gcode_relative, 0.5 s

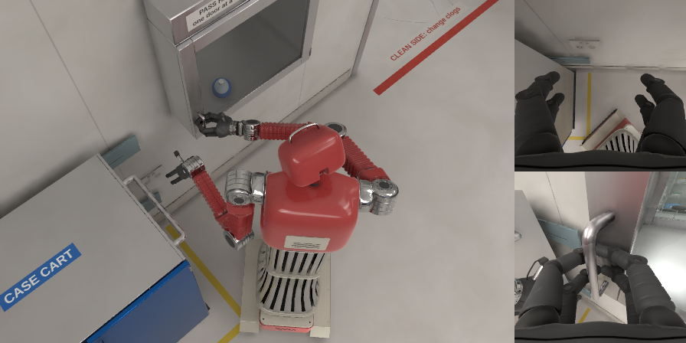R 410 446 1053, 22 95 -23, 97 -23 0, 0, tips 18 -13 146, 18 -1 142, -18 7 146, -18 -6 146. L 285 528 850, 35 35 -87, 71 -71 0, 118, tips 18 67 147, 18 -67 147, -18 -67 146, -18 67 147. Camera -668 158 2797, 45 2 -89, 7 -100 1

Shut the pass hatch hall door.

T1 G91 G1 X0.5 Y0.2 Z0.0 A0.2 B0.3 C-0.3 S0.0
T1 M100 (thumb) 0.0 -1.2 0.6
T1 M100 (index) 0.0 1.0 0.5
T1 M100 (middle) 0.0 1.2 0.1
T2 G91 G1 X1.0 Y0.7 Z-0.4 A0.0 B0.0 C0.0 S117.8
